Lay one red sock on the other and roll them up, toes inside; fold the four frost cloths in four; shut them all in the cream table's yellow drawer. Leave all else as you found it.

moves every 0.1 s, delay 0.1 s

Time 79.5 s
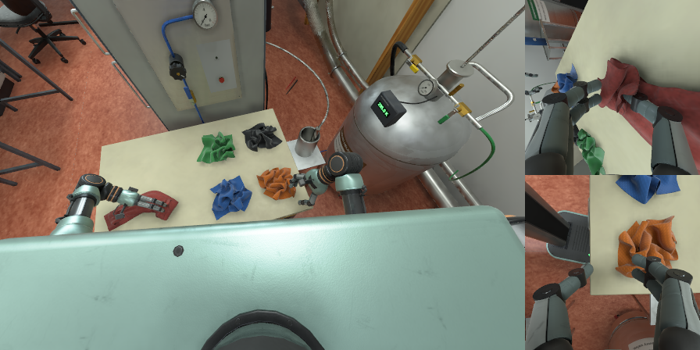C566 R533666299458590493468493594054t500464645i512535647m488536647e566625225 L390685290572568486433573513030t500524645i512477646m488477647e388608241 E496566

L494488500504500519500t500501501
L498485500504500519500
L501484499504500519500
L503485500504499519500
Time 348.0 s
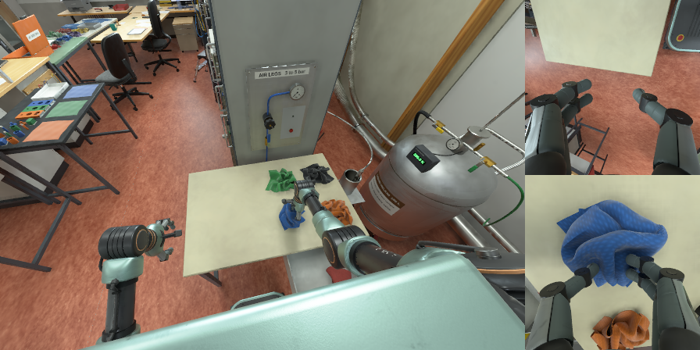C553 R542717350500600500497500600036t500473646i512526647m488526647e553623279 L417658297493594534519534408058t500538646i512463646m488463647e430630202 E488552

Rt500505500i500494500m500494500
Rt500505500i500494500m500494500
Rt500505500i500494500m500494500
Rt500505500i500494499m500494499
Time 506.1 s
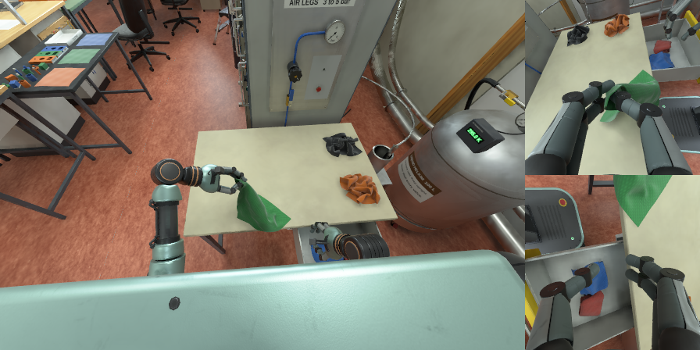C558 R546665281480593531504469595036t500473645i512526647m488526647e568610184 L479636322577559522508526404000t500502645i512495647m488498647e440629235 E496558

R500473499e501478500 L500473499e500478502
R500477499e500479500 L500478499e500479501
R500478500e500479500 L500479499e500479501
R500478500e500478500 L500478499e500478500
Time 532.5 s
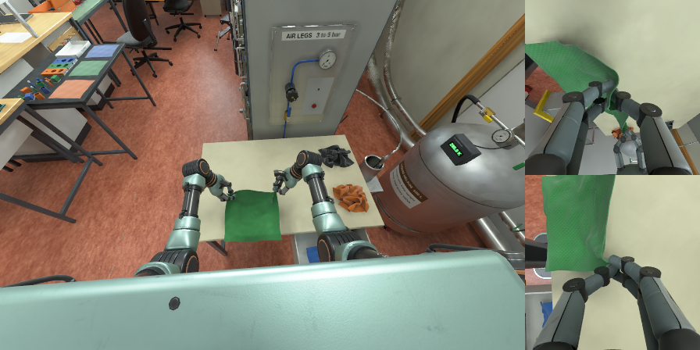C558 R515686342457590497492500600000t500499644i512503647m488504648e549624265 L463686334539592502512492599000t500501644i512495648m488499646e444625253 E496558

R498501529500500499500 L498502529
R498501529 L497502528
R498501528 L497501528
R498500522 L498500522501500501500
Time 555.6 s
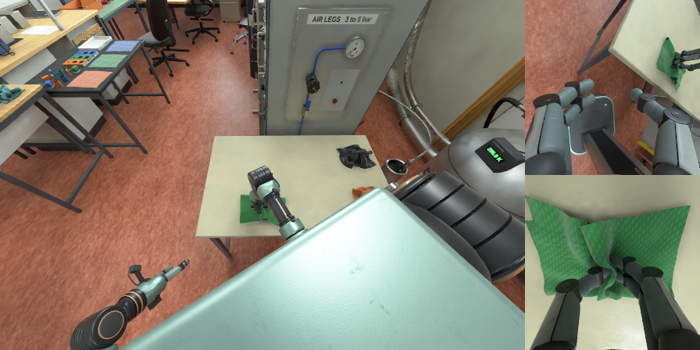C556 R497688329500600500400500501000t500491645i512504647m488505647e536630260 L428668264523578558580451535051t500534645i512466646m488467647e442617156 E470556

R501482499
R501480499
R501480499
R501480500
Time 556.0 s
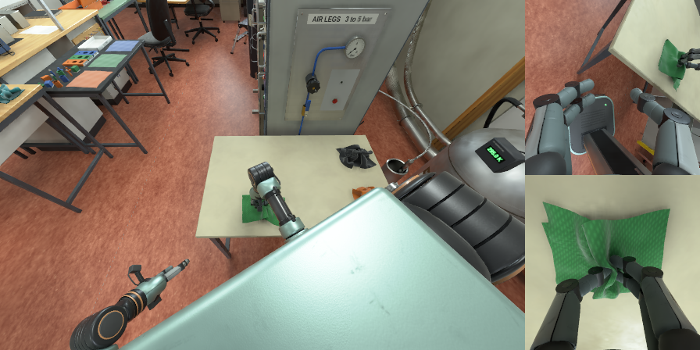C556 R497682328500600500400500501000t500491645i512504647m488505647e536630259 L428668264523578558580451535051t500534645i512466646m488467647e442617156 E470556

R501480500
R502481500
R501481500
R501480500
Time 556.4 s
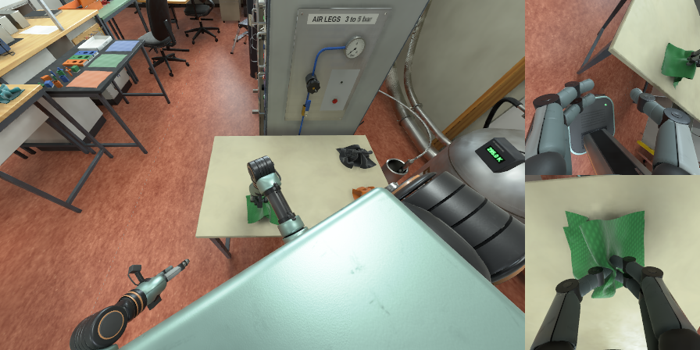C556 R497674328500600500400500501000t500491645i512504647m488505647e534630260 L428668264523578558580451535051t500534645i512466646m488467647e442617156 E470556

R501480499
R501481499
R501482500
R501485500
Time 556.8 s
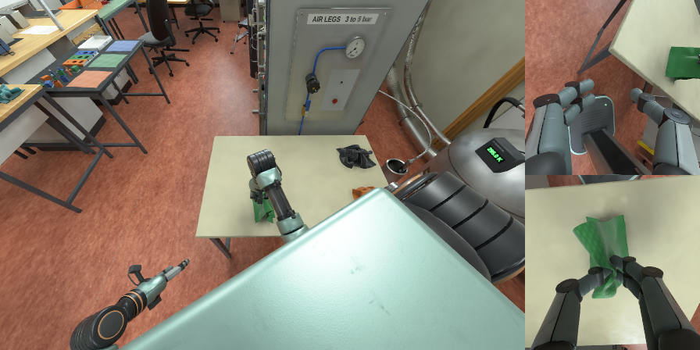C556 R497666328500600500400500501000t500491645i512504647m488505647e533629261 L428668264523578558580451535051t500534645i512466646m488467647e442617156 E470556

R501488499
R501494499
hold
hold
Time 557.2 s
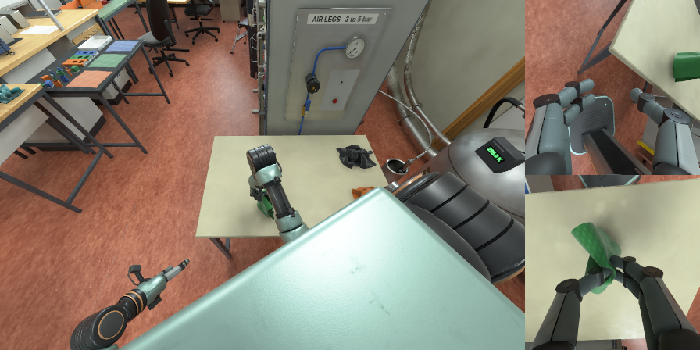C556 R497661328500600500400500501000t500491645i512504647m488505647e531629262 L428668264523578558580451535051t500534645i512466646m488467647e442617156 E470556

hold
hold
R501499500
hold
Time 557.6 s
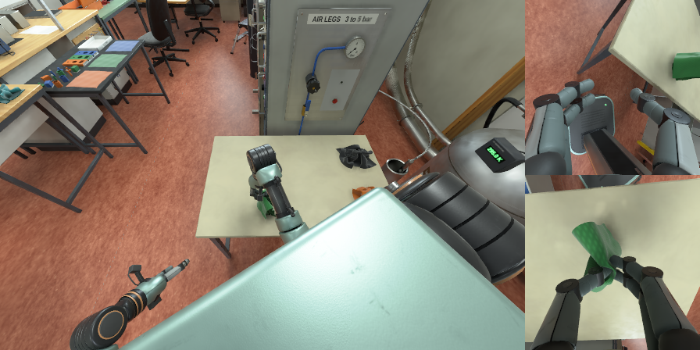C556 R497661328500600500400500501000t500491645i512504647m488505647e531629262 L428668264523578558580451535051t500534645i512466646m488467647e442617156 E470556

hold
hold
hold
hold
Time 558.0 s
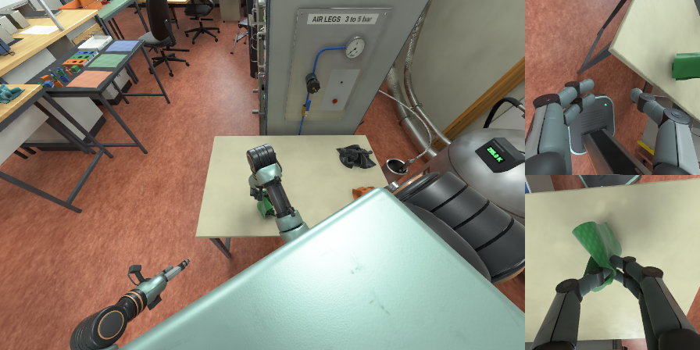C556 R497661329500600500400500501000t500491645i512504647m488505647e531629262 L428668264523578558580451535051t500534645i512466646m488467647e442617156 E470556

hold
hold
hold
hold
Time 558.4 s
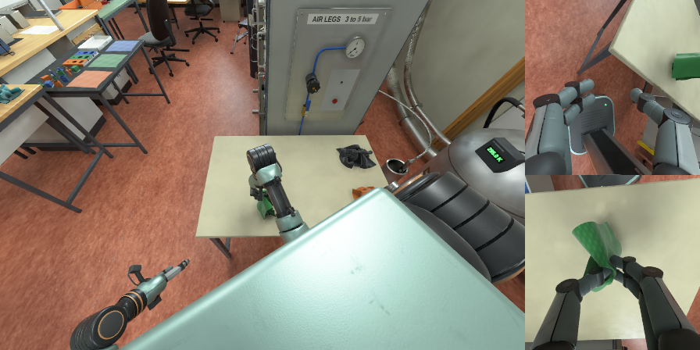C556 R497661329500600500400500501000t500491645i512504647m488505647e531629262 L428668264523578558580451535051t500534645i512466646m488467647e442617156 E470556

hold
hold
hold
hold
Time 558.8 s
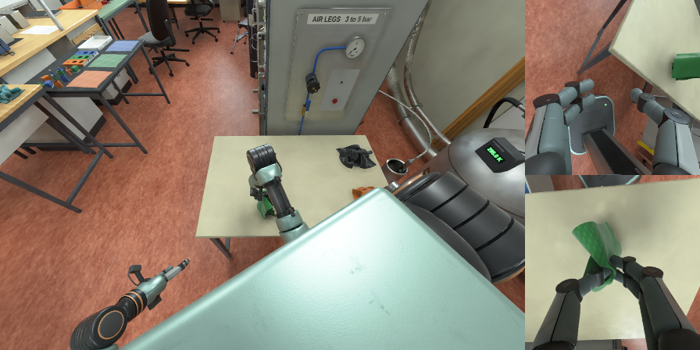C556 R497661329500600500400500501000t500491645i512504647m488505647e531629262 L428668264523578558580451535051t500534645i512466646m488467647e442617156 E470556

hold
hold
B500500497
B500500488
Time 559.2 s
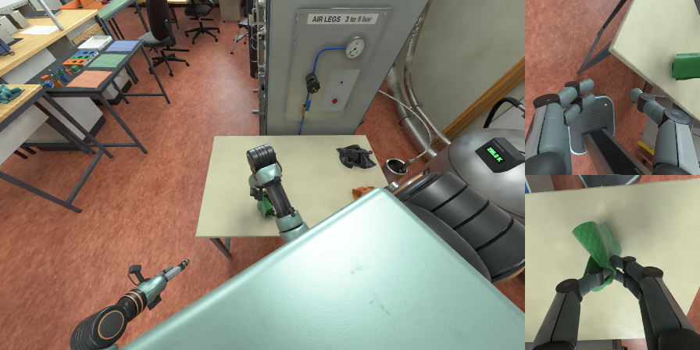C556 R497661329500600500400500501000t500491645i512504647m488505647e531629262 L428668264523578558580451535051t500534645i512466646m488467647e442617156 E470556

B500500473
B500500457
R502500500 B500500443
B500499433
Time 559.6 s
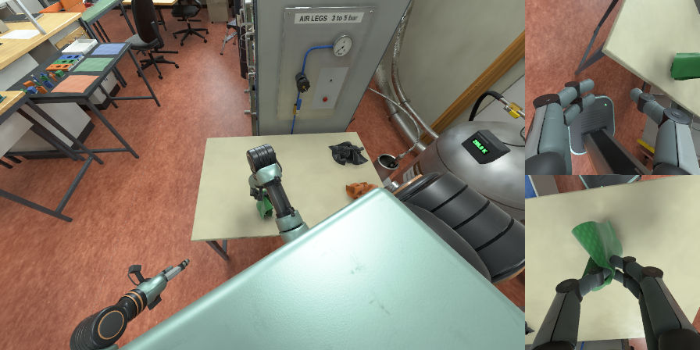C556 R498661329500600500400500501000t500491645i512504647m488505647e532629262 L428668264523578558580451535051t500534645i512466646m488467647e443617156 E470556

B500499427
B500500425
B500500426
B500500429
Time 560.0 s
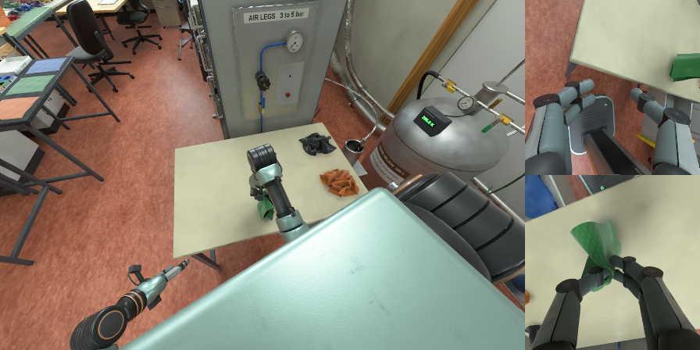C556 R498661328500600500400500501000t500491645i512504647m488505647e532629262 L427668264523578558580451535051t500534645i512466646m488467647e442617156 E470556

B500499437
B500500448
B500500462
B500500477
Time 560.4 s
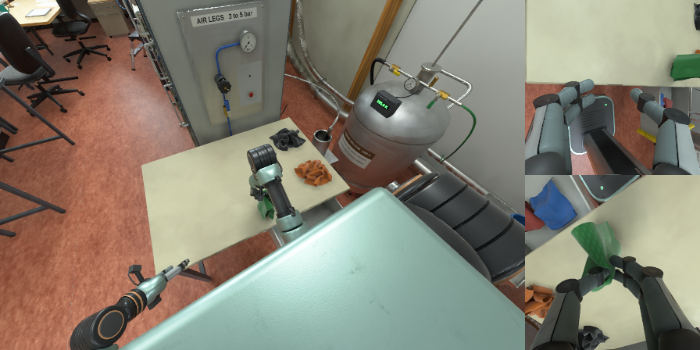C556 R498661329500600500400500501000t500491645i512504647m488505647e532629262 L428668264523578558580451535051t500534645i512466646m488467647e442617156 E470556

hold
hold
hold
hold
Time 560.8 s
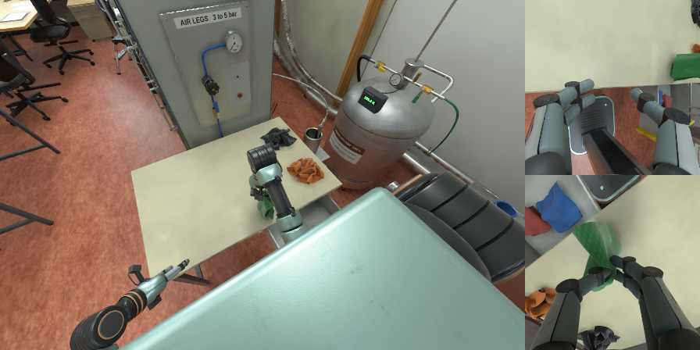C556 R498661329500600500400500501000t500491645i512504647m488505647e532629262 L428668264523578558580451535051t500534645i512466646m488467647e442617156 E470556

hold
hold
hold
E501500
E514502
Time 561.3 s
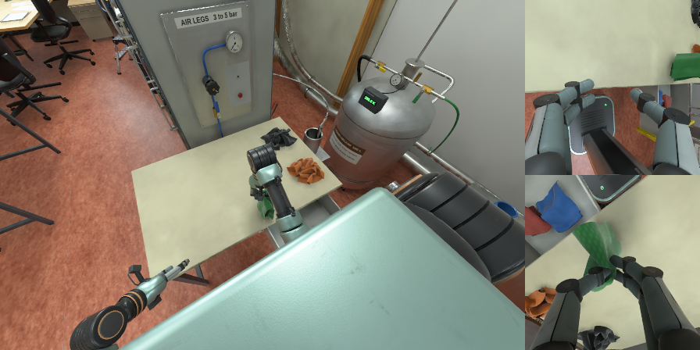C556 R498661329500600500400500501000t500491645i512504647m488505647e532629262 L428668264523578558580451535051t500534645i512466646m488467647e442617156 E470556

E538505
E563507
E572508
E558506
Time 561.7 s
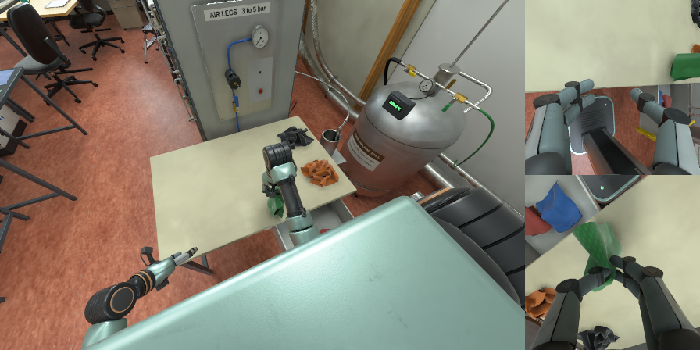C557 R513661328500600500401500516000t500491645i512504647m488505647e537629257 L434668275532578554584451522051t500534645i512466646m488467647e432616165 E479557

hold
hold
hold
hold
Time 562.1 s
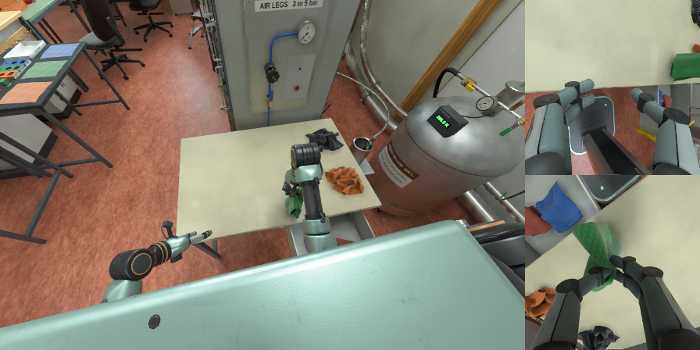C558 R529661324500600500405500531000t500491645i512504647m488505647e541628250 L443667285540578548587451508051t500534645i512466646m488467647e423616177 E488558

hold
hold
R505499496501496500500
R511499492502491500500
R516500488503487500500
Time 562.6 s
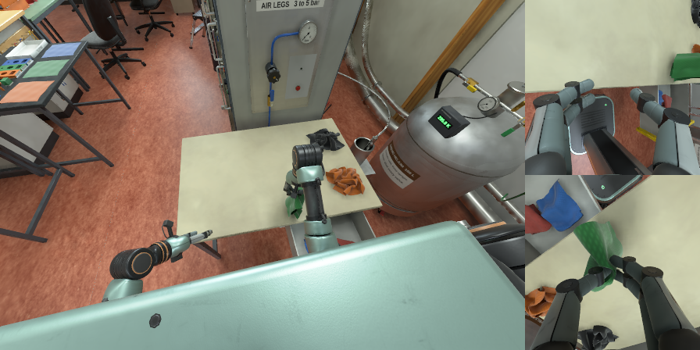C558 R530661324500600501404500528000t500491645i512504647m488505647e542628250 L443667285540578548587451508051t500534645i512466646m488467647e423616177 E488558

R519500486504484499500
R520500485505483499500
R520500485505483500500
R519501485504483500500
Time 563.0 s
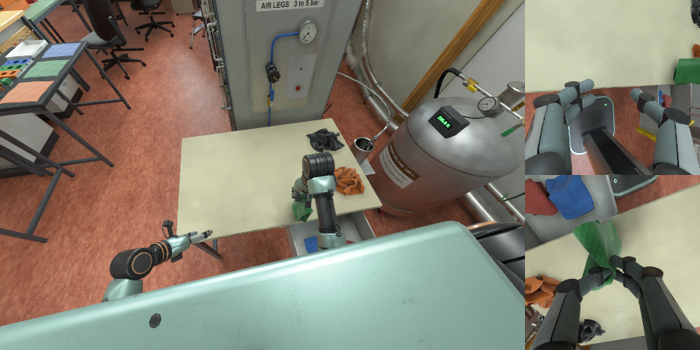C558 R538661318500600507400500506000t500491645i512504647m488505647e549630242 L443667285540578548587451508051t500534645i512466646m488467647e423616177 E488558

R518501485504483499500
R516501485504483499500
R515500485504483500500
R515501485504482499500
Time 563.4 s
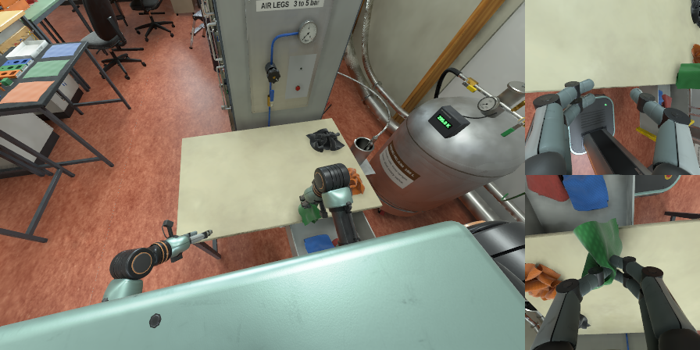C558 R544661313499599512402501482000t500491645i512504647m488505647e562629234 L443667285540578548587451508051t500534645i512466646m488467647e423616177 E488558

R514501484504482499500
R513501483504482498500
R512501482503483497500
R512503481503484497500
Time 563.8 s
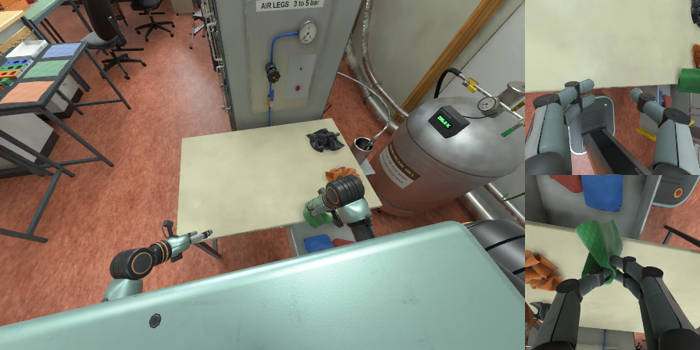C558 R550662306497598517409505458000t500491645i512504647m488505647e578624226 L443667285540578548587451508051t500534645i512466646m488467647e423616177 E488558

R512503481503483497500
R512503480503483497500
R511504480503483497500
R510505481503483497500
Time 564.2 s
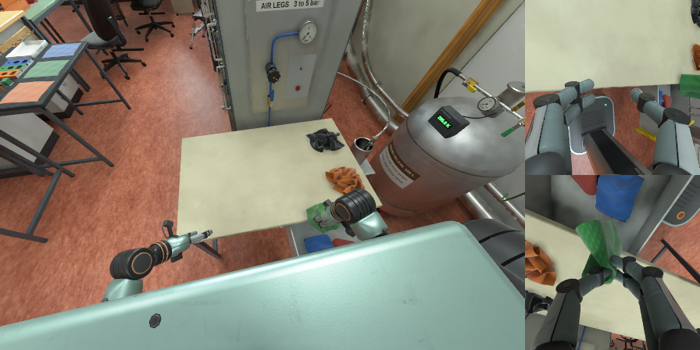C558 R555663299497598521422511438000t500491645i512504647m488505647e591616218 L443667285540578548587451508051t500534645i512466646m488467647e423616177 E488558

R509505482504483497500
R508505484504483497500
R508506485503482496500
R507507489503482496500
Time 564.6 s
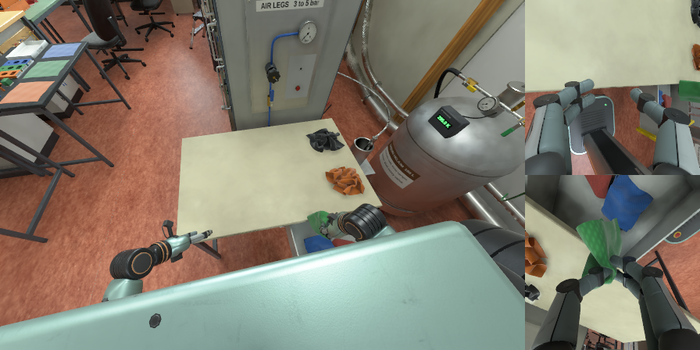C558 R558666292496597525440517422000t500491645i512504647m488505647e603605211 L443667285540578548587451508051t500534645i512466646m488467647e423616177 E488558

R506508491503483496500
R505509494505484496500
R504511496507485496500
R503515497508485495500
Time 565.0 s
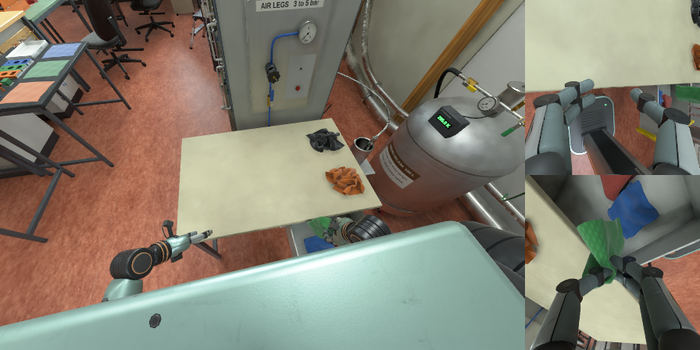C558 R561669289495595529462525411000t500491645i512504647m488505647e607599208 L443667285540578548587451508051t500534645i512466646m488467647e423616177 E488558

R503518497508485495500
R503522497508485495500
R503525497508485495500
R502528497509485494500
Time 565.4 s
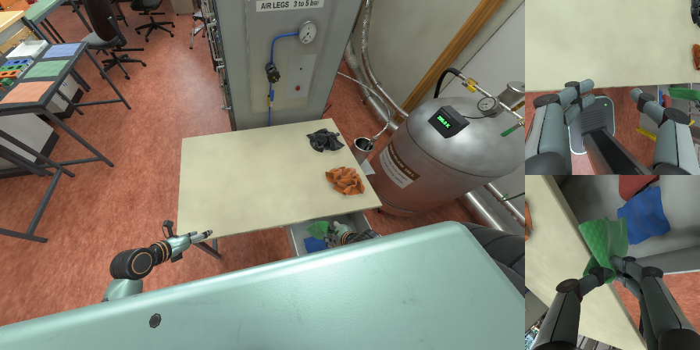C558 R562677288494592539483537409000t500491645i512504647m488505647e602598201 L443667285540578548587451508051t500534645i512466646m488467647e423616178 E488558

R502531498509485494500
R501532498509486495500
R501532499508486495500
R501526499506488496500
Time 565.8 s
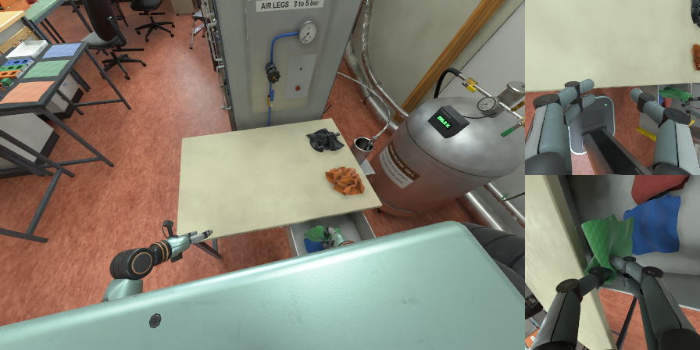C558 R563690287492587549505549413000t500491645i512504647m488505647e593600195 L443667285540578548587451508051t500534645i512466646m488467647e423616178 E488558

R501519500504492497500
R500509500503496499500
R500503500
hold
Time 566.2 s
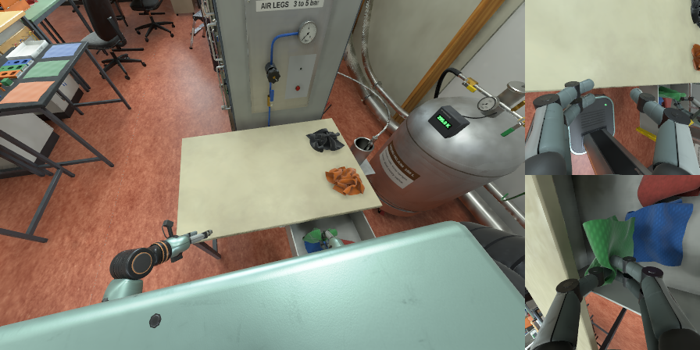C558 R563697287490584553516554417000t500491645i512504647m488505647e589603194 L443667285540578548587451508051t500534645i512466646m488467647e423616177 E488558

hold
hold
hold
hold
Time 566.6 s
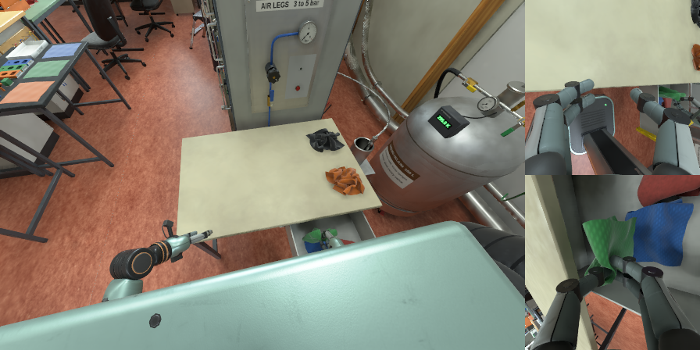C558 R563697287490584553515554417000t500491645i512504647m488505647e589603195 L443667285540578548587451508051t500534645i512466646m488467647e423616178 E488558

R499499501
hold
hold
hold
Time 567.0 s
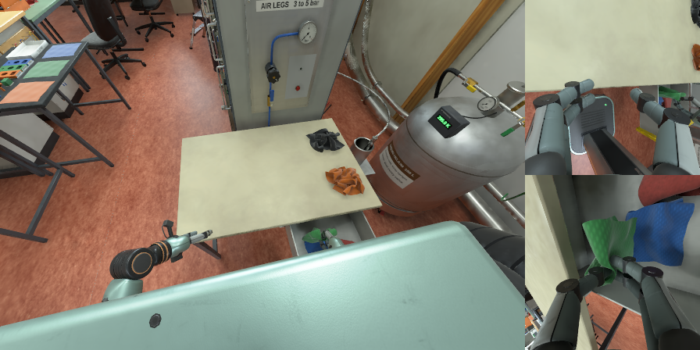C558 R563697288490584553515554417000t500491645i512504647m488505647e589603195 L443667285540578548587451508051t500534645i512466646m488467647e423616178 E488558

R500500500
hold
hold
hold
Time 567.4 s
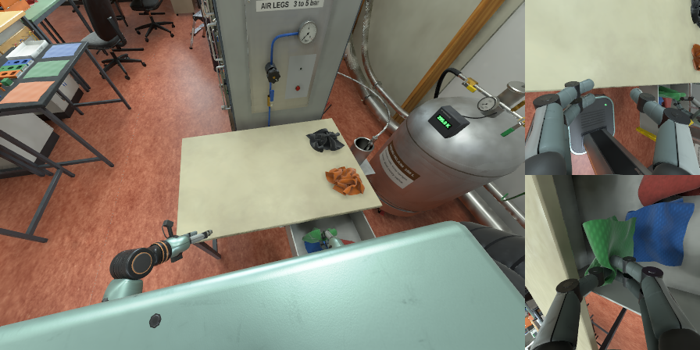C558 R563697288490584553515554417000t500491645i512504647m488505647e589603195 L443667285540578548587451508051t500534645i512466646m488467647e423616178 E488558

hold
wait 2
R499501505
R498503510500502500500
R497506514500503500500
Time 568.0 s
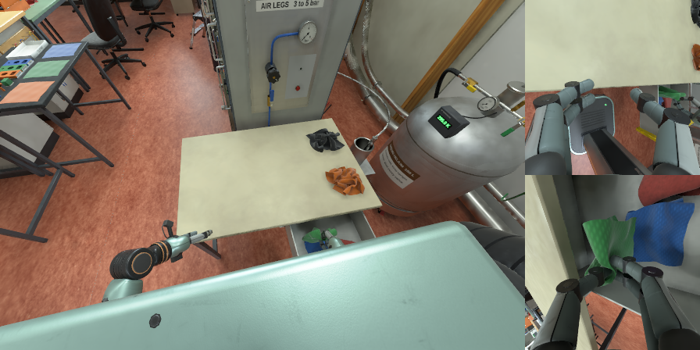C558 R563697288490584553515554417000t500491645i512504647m488505647e589603195 L443667285540578548587451508051t500534645i512466646m488467647e423616178 E488558

R497508515500504500500
R497509513501504500500
R498510509501504500500
R499511505501503500500
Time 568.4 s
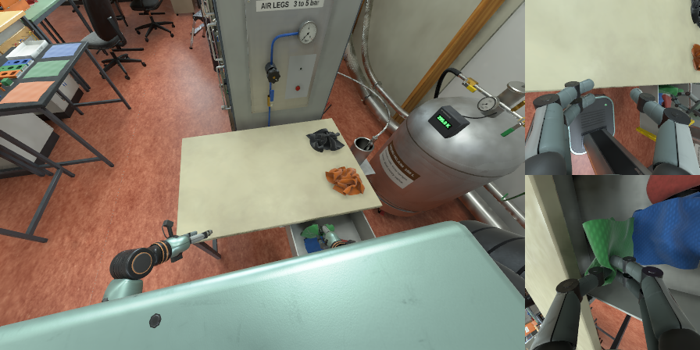C558 R562700294492584553511554417000t500491645i512504647m488505647e585608198 L443667285540578548587451508051t500534645i512466646m488467647e423616177 E488558

R500512503501502500500
R500514499502501500500
R500514497
R501512493501500500500
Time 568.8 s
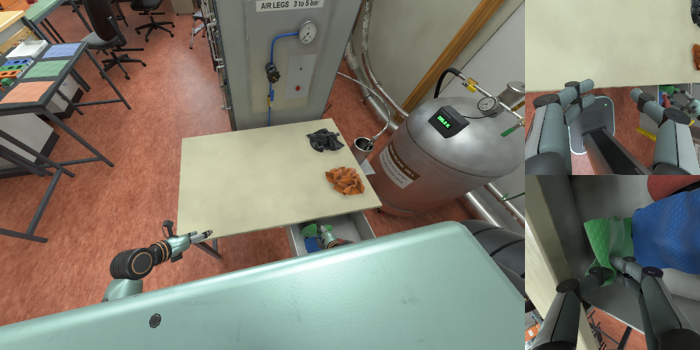C558 R561706295494583555508556417000t500491645i512504647m488505647e581611200 L443667285540578548587451508051t500534645i512466646m488467647e423616177 E488558

R501511490501500500500
R502511486501500500500
R502510487501500500500
R502509487
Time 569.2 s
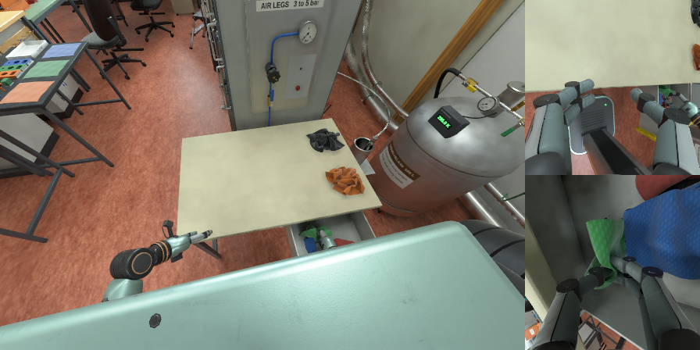C558 R562711291494582557508557418000t500491645i512504647m488505647e579611199 L443667285540578548587451508051t500534645i512466646m488467647e423616177 E488558

R502510488
R502510489
R502511489
R502510489
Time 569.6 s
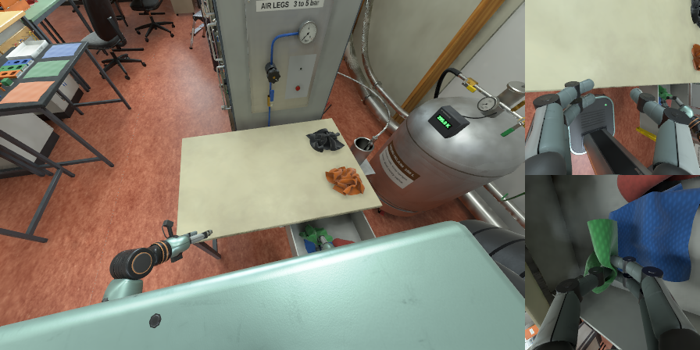C558 R563715286494582557508557418000t500491645i512504647m488505647e578611198 L443667285540578548587451508051t500534645i512466646m488467647e423616178 E488558

R502511488
R501510488
R501510489
R502510489
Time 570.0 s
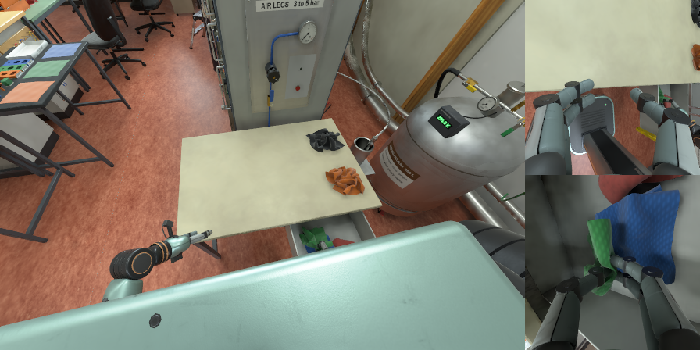C558 R563719282494582557508557419000t500491645i512504647m488505647e577611198 L443667285540578548587451508051t500534645i512466646m488467647e423616178 E488558

R502510489
R501508491
R501506494
R500502497
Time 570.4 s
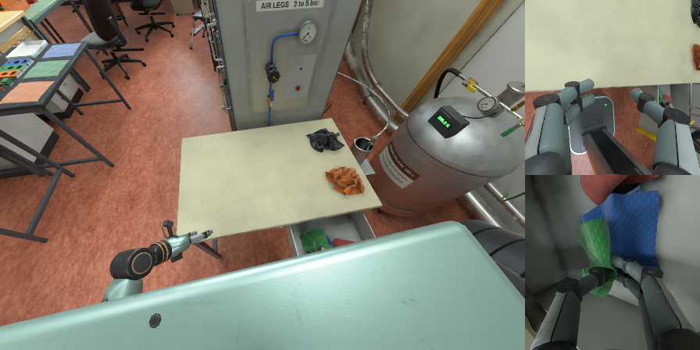C558 R564723277494582557508557418000t500491645i512504647m488505647e576612198 L443667285540578548587451508051t500534645i512466646m488467647e423616178 E488558

hold
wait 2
R500500501t500519489i500485492m500484491
Rt500504496i500500497m500499497
R501500501499500500500t500486500i500517500m500517500
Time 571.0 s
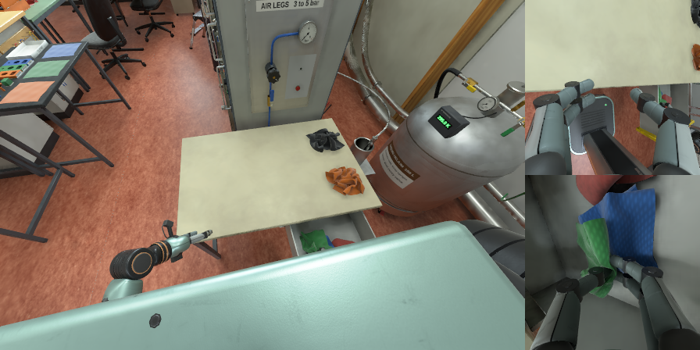C558 R564724277494582557508557418000t500491645i512504647m488505647e575612198 L443667285540578548587451508051t500534645i512466646m488467647e423616178 E488558

R501499500496500499500t500480501i500519500m500522500
R501499499494500499500t500479502i500523501m500523501
R500499497493500499500t500489501i500513500m500512500
R500499497493500500500
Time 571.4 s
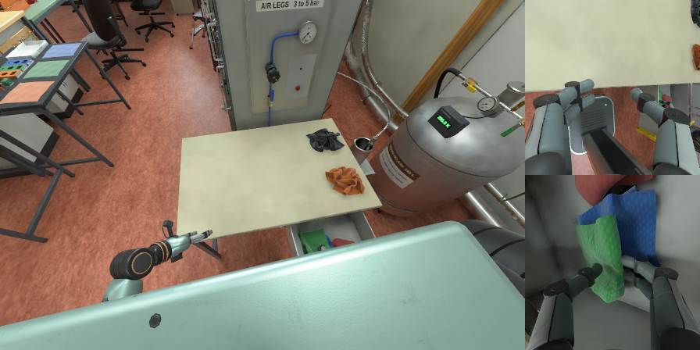C558 R564724276495585553509553416031t500474645i512522646m488523647e576612198 L443667285540578548587451508051t500534645i512466646m488467647e423616178 E488558

R500499496493500500500
R500499496493500499500
R501499496492500499500t500501500
R501499497492500499500
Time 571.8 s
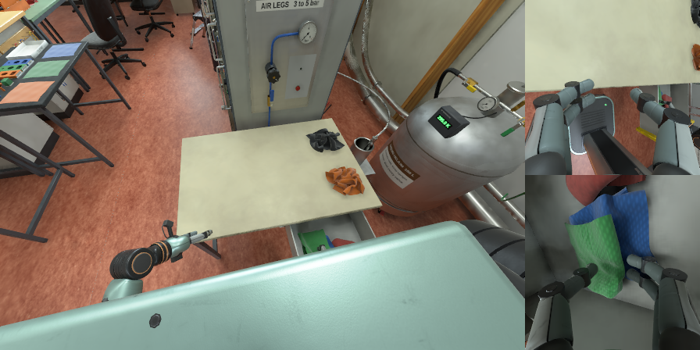C558 R564724275496589545509545411041t500470646i512528646m488528646e577611198 L443667285540578548587451508051t500534645i512466646m488467647e423616178 E488558

R501499497493500499500
R500499496494500500500
R500499495495500500500
R500500496495500499500
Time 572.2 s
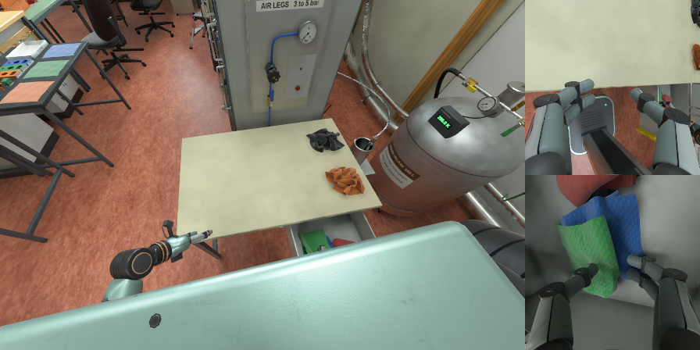C558 R565724273496593535509536407040t500471646i512528646m488528646e578612198 L443667285540578548587451508051t500534645i512466646m488467647e423616177 E488558

R500500496495500499500
R500499497496500500500
R501499497497500500500
hold
